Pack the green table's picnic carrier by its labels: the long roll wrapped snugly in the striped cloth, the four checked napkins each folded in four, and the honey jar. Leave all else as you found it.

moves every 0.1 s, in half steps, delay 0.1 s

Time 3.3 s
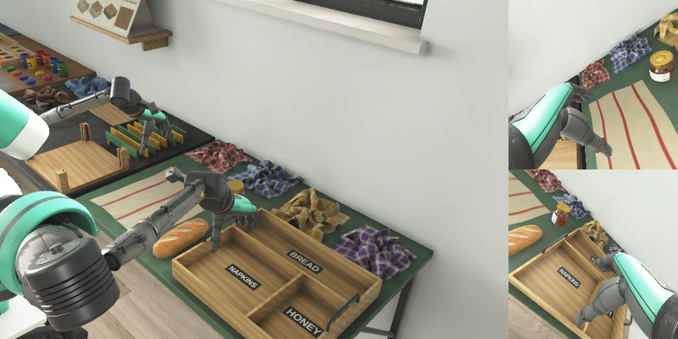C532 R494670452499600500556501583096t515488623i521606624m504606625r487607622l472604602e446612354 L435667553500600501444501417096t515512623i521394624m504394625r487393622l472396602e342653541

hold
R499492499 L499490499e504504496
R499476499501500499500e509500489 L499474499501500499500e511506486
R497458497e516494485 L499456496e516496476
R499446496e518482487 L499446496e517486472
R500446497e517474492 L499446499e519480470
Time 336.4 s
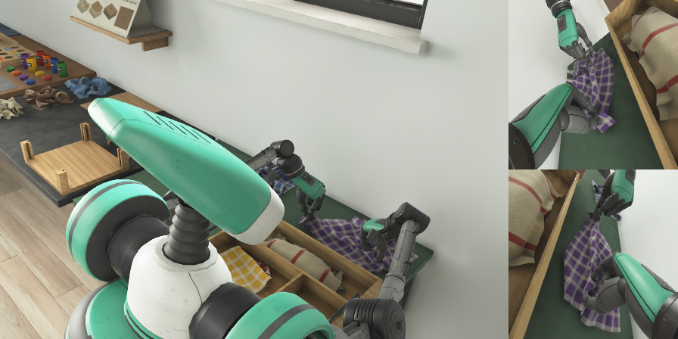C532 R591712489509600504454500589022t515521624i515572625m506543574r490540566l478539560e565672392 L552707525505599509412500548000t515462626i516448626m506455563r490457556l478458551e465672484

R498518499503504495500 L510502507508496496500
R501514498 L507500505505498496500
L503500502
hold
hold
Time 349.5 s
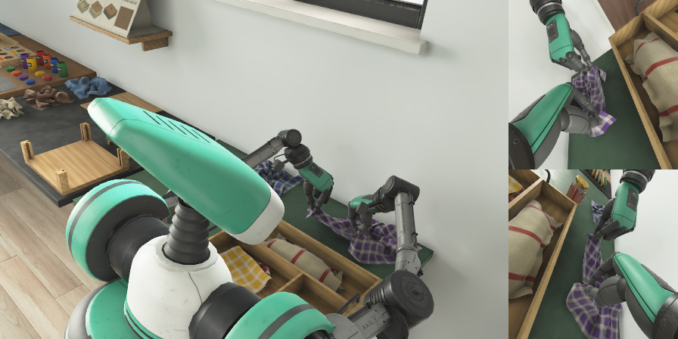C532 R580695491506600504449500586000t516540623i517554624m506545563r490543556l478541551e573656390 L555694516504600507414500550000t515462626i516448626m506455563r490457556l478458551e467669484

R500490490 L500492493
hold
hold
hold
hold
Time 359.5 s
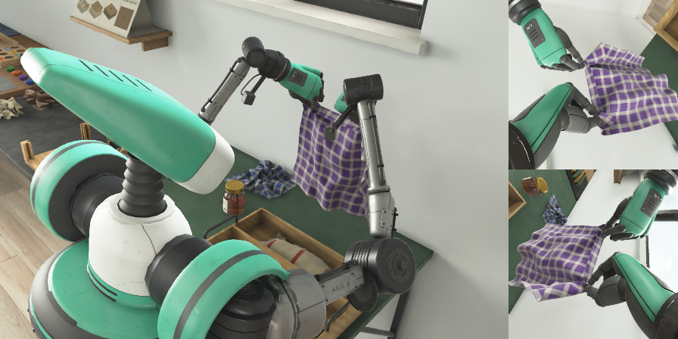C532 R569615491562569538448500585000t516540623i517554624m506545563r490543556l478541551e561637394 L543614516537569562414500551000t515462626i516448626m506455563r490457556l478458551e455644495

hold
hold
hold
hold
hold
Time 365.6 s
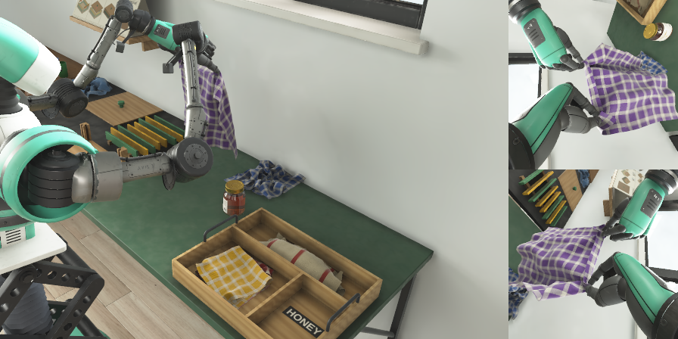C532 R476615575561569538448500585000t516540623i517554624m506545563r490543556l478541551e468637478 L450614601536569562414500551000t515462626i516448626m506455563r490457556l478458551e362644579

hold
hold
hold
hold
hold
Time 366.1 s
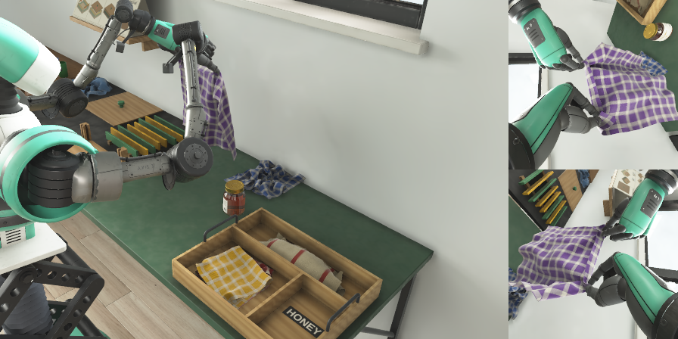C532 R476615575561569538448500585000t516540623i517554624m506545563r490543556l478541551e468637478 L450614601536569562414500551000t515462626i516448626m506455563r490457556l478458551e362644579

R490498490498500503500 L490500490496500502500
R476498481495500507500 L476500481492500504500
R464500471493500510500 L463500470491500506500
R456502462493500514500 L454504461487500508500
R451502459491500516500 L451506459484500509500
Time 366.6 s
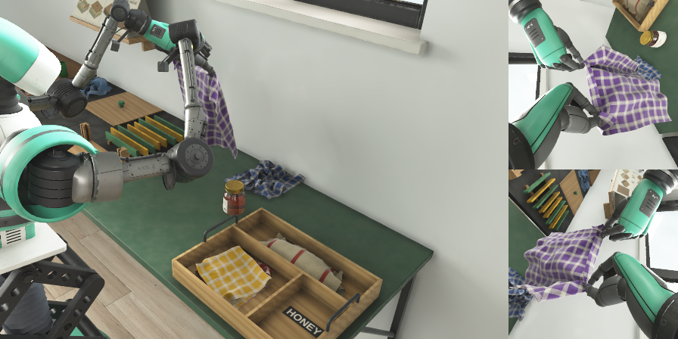C532 R472615571558573536448500585000t516540623i517554624m506545563r490543556l478541551e468637478 L446615597535573559414500551000t515462626i516448626m506455563r490457556l478458551e361645579

R452502457491500513500 L451508459484500509500e480504508
R451506459491500513500 L452510457486500510500e464496517
R451506459490502515500 L452512457486500510500e454490522
R452508457490502515500 L452512457484500509500e448486523
R453508458493500514500e507502490 L452514457484502509500e445484523
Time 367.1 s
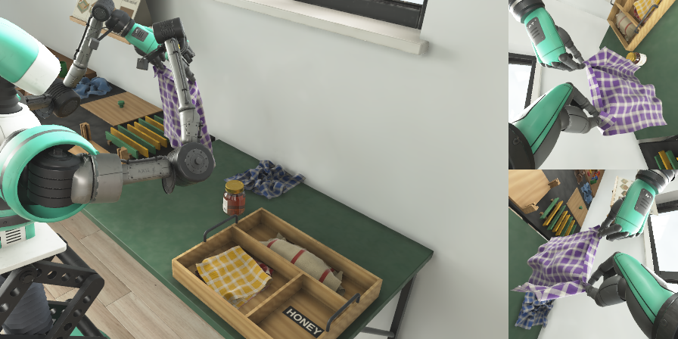C532 R458617560548582530448500585000t516540623i517554624m506545563r490543556l478541551e468639477 L432618586529582549414500551000t515462626i516448626m506455563r490457556l478458551e354646582

R455508457493500514500e516490477 L453514458486502510500e445482520
R455508457491500513500e522480469 L455514457484500509500e447484517
R455510457490500515500e522474464 L456514455484500509500e453486512
R455516457489500516500e519486469 L455518457483500510500e453490509
R456516458490500518500e516488470 L455518459483500510500e459496506
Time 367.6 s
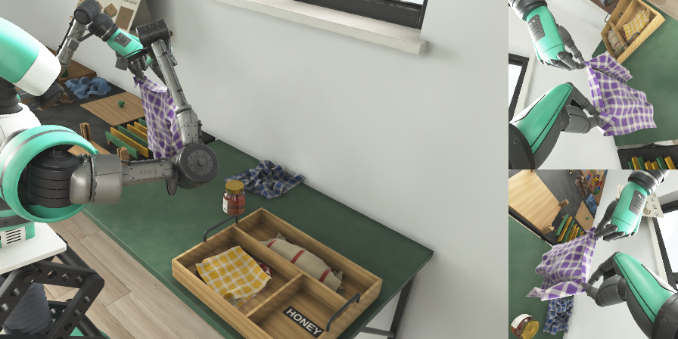C532 R446620548538590523448500585000t516540623i517554624m506545563r490543556l478541551e472637471 L420622574523590538414500551000t515462626i516448626m506455563r490457556l478458551e339642587

R458520459490500518500e513496475 L455520459483500510500
R458522459489500516500e507508483 L458522459483500510500e468510500
R460524460490500515500e508506478 L458524459484500509500e456498501
R458524459493500514500e510500471 L458524459484500509500e454498500
R459528457491500516500e508508474 L458528459484500509500
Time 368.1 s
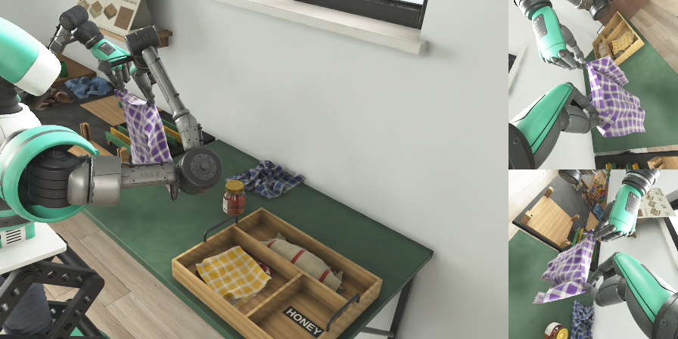C532 R434626537524596515448500586000t516540623i517554624m506545563r490543556l478541551e475636464 L408628563515596525414500551000t515462626i517448626m506455563r490457556l478458551e329642588

R461528458490500515500 L460526460484500509500
R461530461491500513500 L461528458486500510500
R461530461491500513500 L460528460486500510500
R462530460493500514500 L461528461487500508500
R468524466495500511500 L468522468488500506500
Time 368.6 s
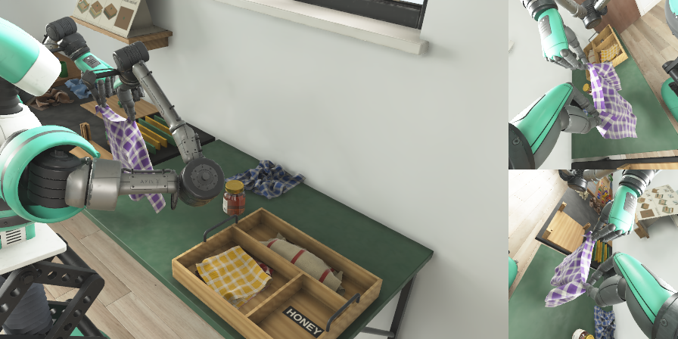C532 R423634526512599507448500586000t516540623i517554624m506545563r490543556l478541551e476641459 L397636551507599512414500551000t515462626i517448626m506455563r490457556l478458551e319645587

R477518477494498508500 L477516477492500504500
R488508489 L489508488
L498502496499500502500
R500500500 L500500500
L500500500499502502500
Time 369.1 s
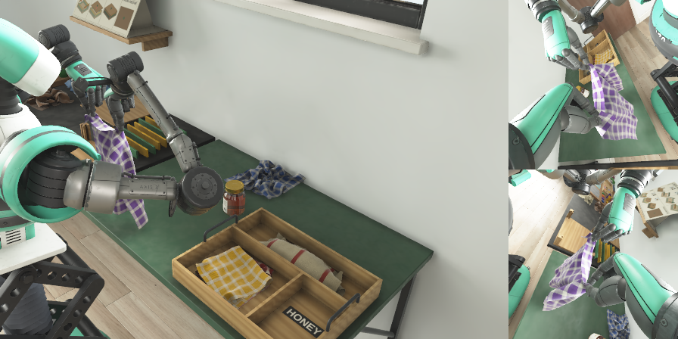C532 R417638520506600504448500585000t516540623i517554624m506545563r490543556l478541551e476644457 L391640546504600506414500551000t515462626i517448626m506455563r490457556l478458551e315647586

hold
L500500500500500500500
hold
hold
hold
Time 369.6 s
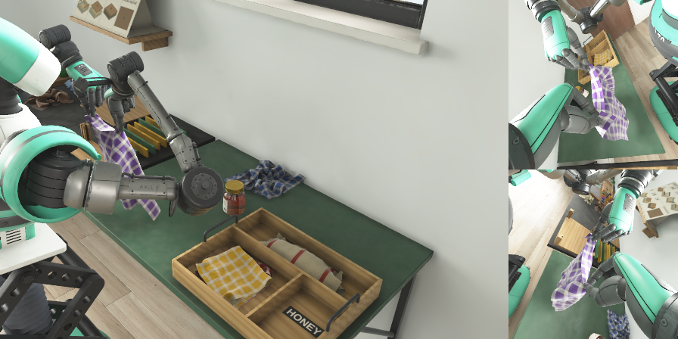C532 R417638520506600504448500585000t516540623i517554624m506545563r490543556l478541551e476644457 L391640546503600506414500551000t515462626i517448626m506455563r490457556l478458551e315647586

hold
hold
hold
hold
hold
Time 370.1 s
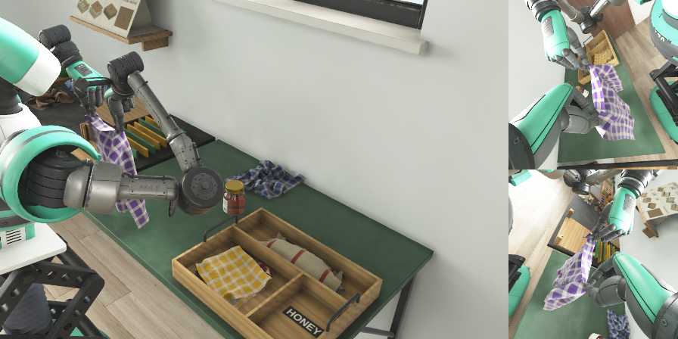C532 R417638520506600504448500585000t516540623i517554624m506545563r490543556l478541551e476644457 L391640546503600506414500551000t515462626i517448626m506455563r490457556l478458551e315647586

hold
hold
hold
hold
hold
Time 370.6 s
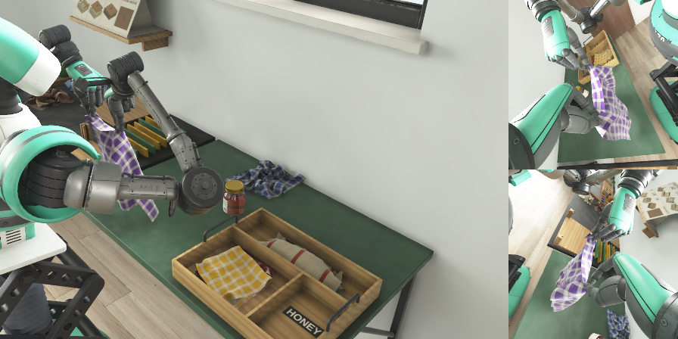C532 R417638520506600504448500585000t516540623i517554624m506545563r490543556l478541551e476644457 L391640546503600506414500551000t515462626i517448626m506455563r490457556l478458551e315647586

hold
hold
hold
hold
hold
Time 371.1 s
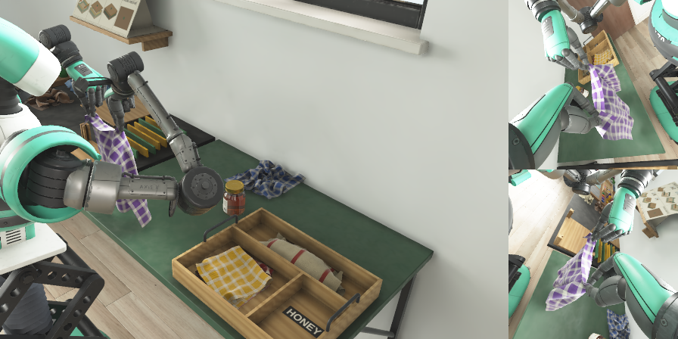C532 R417638520506600504448500585000t516540623i517554624m506545563r490543556l478541551e476644457 L391640546503600506414500551000t515462626i517448626m506455563r490457556l478458551e315647586

hold
hold
hold
hold
hold
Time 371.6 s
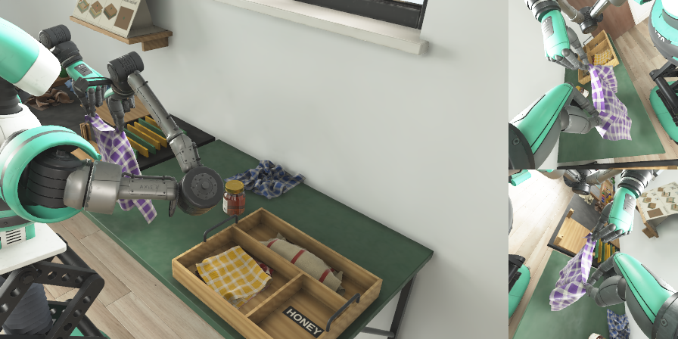C532 R417638520506600504448500585000t516540623i517554624m506545563r490543556l478541551e476644457 L391640546503600506414500551000t515462626i517448626m506455563r490457556l478458551e315647586

hold
hold
hold
hold
hold
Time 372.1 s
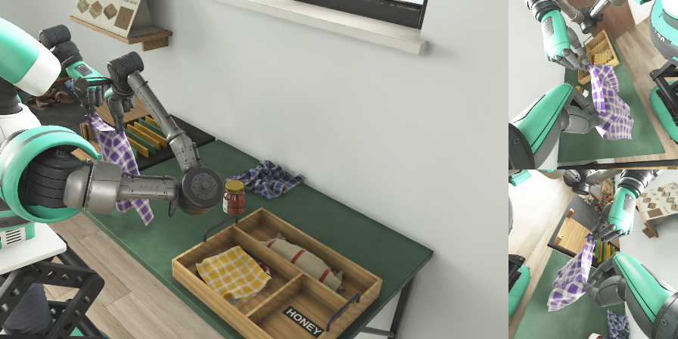C532 R417638520506600504448500585000t516540623i517554624m506545563r490543556l478541551e476644457 L391640546503600506414500551000t515462626i517448626m506455563r490457556l478458551e315647586

hold
hold
hold
hold
hold
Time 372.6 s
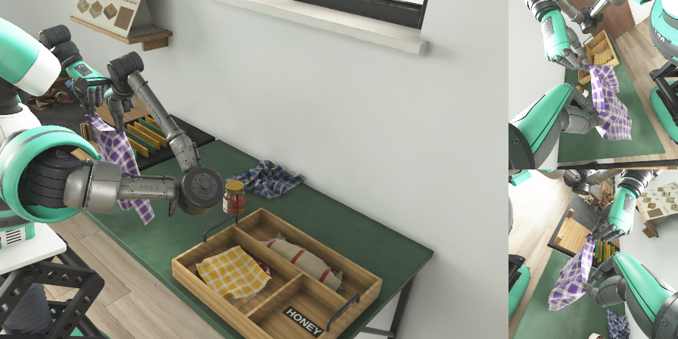C532 R417638520506600504448500585000t516540623i517554624m506545563r490543556l478541551e476644457 L391640546503600506414500551000t515462626i517448626m506455563r490457556l478458551e315647586

hold
hold
hold
hold
hold
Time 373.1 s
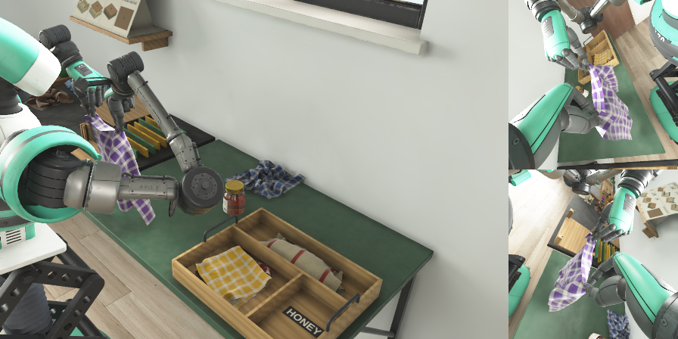C532 R417638520506600504448500585000t516540623i517554624m506545563r490543556l478541551e476644457 L391640546503600506414500551000t515462626i517448626m506455563r490457556l478458551e315647586

hold
hold
hold
R505502506 L505504506
R514506515 L514508515501500498500
R525510524501502498500 L522514525
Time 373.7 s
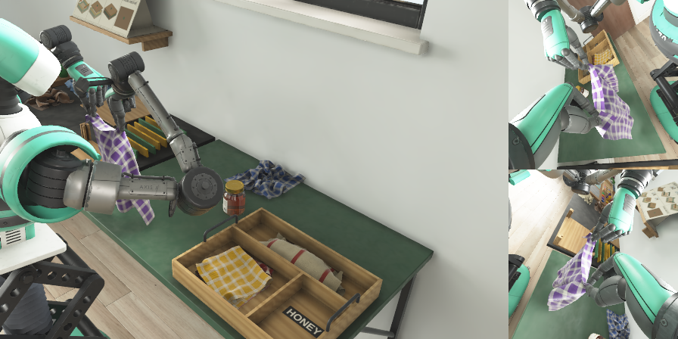C532 R418638521506600504448500585000t516540623i517554624m506545563r490543556l478541551e476644457 L392640547504600506414500551000t515462626i517448626m506455563r490457556l478458551e315647585

R530514530502502497500 L530518530503500499500
R533516533502500497500 L533520533503500499500
R533516533 L533518533504500498500
R533516533501500498500 L531518533
R532516534502500497500 L531518533502500497500
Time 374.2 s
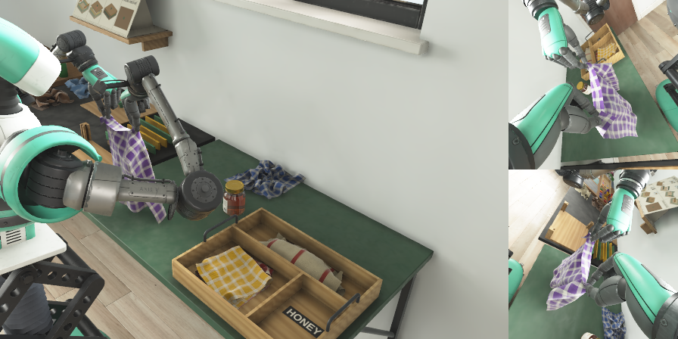C532 R426642529508600505448500586000t516540623i517554624m506545563r490543556l478541551e476646456 L400645555504600508414500551000t515462626i517448626m506455563r490457556l478458551e317650585

R532514534502500497500 L532518534504500498500
R533514533502500497500 L532518534504500498500
R533516533503500495500 L533516533504500498500
R533516533 L533514533505500496500
R533516533502500497500 L533516533
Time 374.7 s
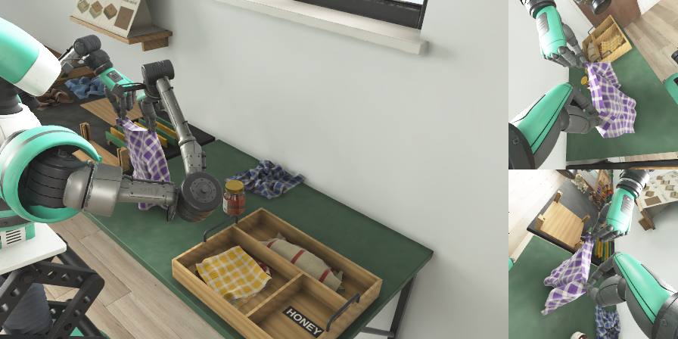C532 R435646539511599506448500585000t516540623i517554624m506545563r490543556l478541551e475648456 L409650564506599511414499551000t515462626i517448626m506455563r490457556l478458551e321652585

R533518533502500497500 L532518534504498498500
R531520533503500495500 L531520533504498498500
R530522530 L532520532505500496500
R528526529502502497500 L530526528
R528530529502502497500 L527528528502500497500
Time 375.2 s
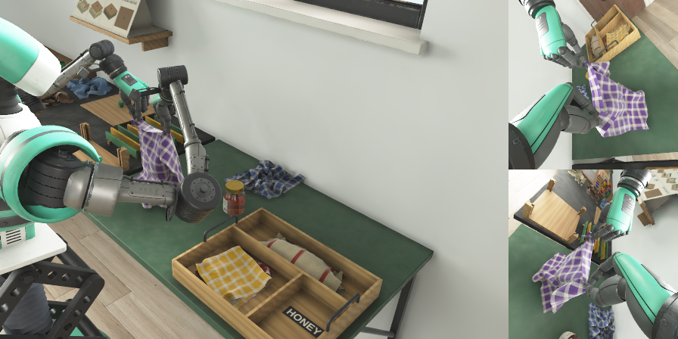C532 R444652547513599508448500586000t516540623i517554624m506545563r490543556l478541551e474649458 L418655573508599514414500551000t515462626i517448626m506455563r490457556l478458551e325654585

R528532526502500497500 L525532527502500497500
R525534524502500497500 L525534524504500498500
R523538523502500497500 L523536523
R523538523502500497500 L523536523504500498500
R522538520 L521536522
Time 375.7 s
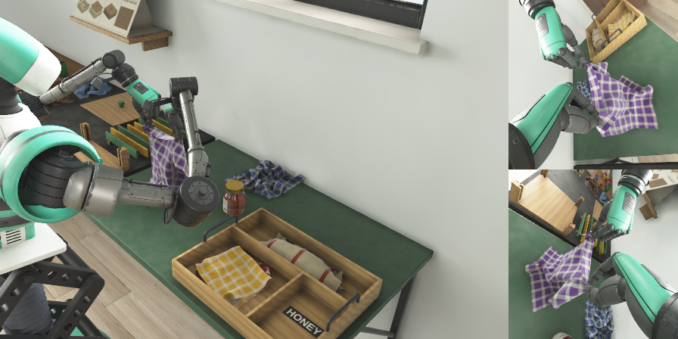C532 R450660554516598509449500586000t516540623i517554624m506545563r490543556l478541551e473652458 L424663579509598516414500551000t515462626i517448626m506455563r490457556l478458551e328657584

R521538519502500497500 L520536521
R516532516 L516530516501500498500
R511522512 L512522511
R505512506 L505510506
L502502501503500499500
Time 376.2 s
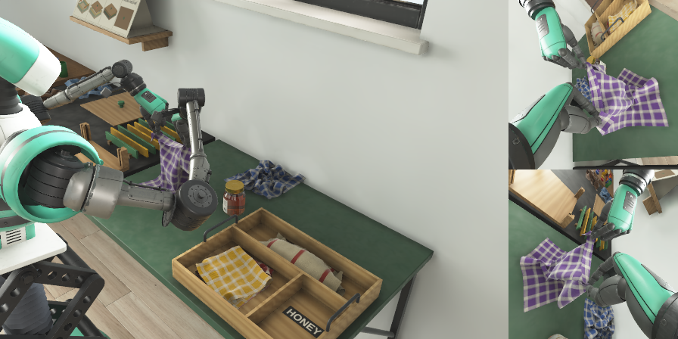C532 R455670559518598510449500586000t516540623i517554624m506545563r490543556l478541551e472655459 L429672584510598517414500551000t515462626i517448626m506455563r490457556l478458551e329659582

hold
hold
hold
hold
hold
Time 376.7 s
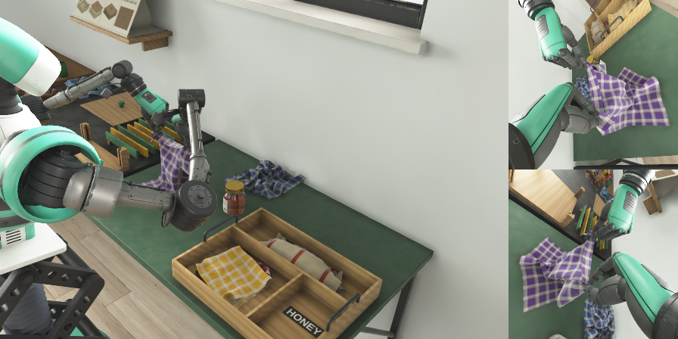C532 R455670559518598510449500586000t516540623i517554624m506545563r490543556l478541551e472656459 L429672584510598518414500551000t515462626i517448626m506455563r490457556l478458551e329659582

R505508506 L505508506
R513520513 L513520513
R521536522501500498500 L521534522
R528544526 L525542527501498498500
R528550529 L528546529
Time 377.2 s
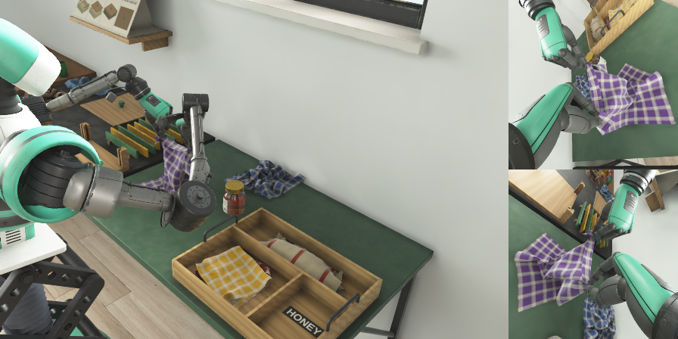C532 R459675562518598511449500586000t516540623i517554624m506545563r490543556l478541551e471657460 L433677588510598518414500551000t515462626i517448626m506455563r490457556l478458551e331660582

R527550528503498499500 L528546529501500498500
R528550529 L528546529
R530550528501500498500 L528546529502500497500
R530550528 L528546529
R528548529502500497500 L528546529
